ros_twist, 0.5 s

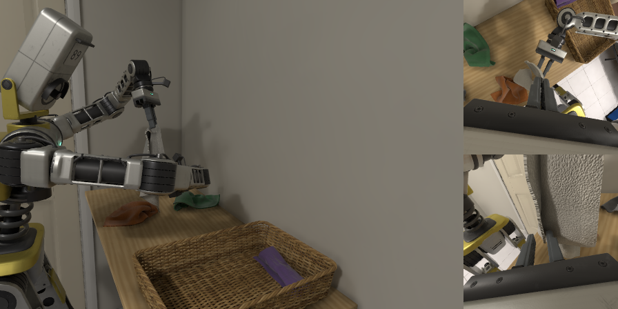R 380 32 179, -63 71 -31, 75 67 0, 22. L 402 79 397, 16 -33 -93, -64 -76 16, 4. Base. Camera 181 -1028 532, 43 88 -21, 90 -43 4

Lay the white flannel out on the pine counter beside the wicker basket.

right_twist: {linear: {x: -0.025, y: 0.015, z: -0.009}, angular: {x: 0.00, y: 0.00, z: 0.00}}
right_gripper: {position: 0.022}
left_twist: {linear: {x: 0.000, y: 0.000, z: 0.000}, angular: {x: 0.00, y: 0.00, z: 0.00}}
left_gripper: {position: 0.000}
cmd_vel: {linear: {x: 0.000, y: 0.000}, angular: {z: 0.000}}
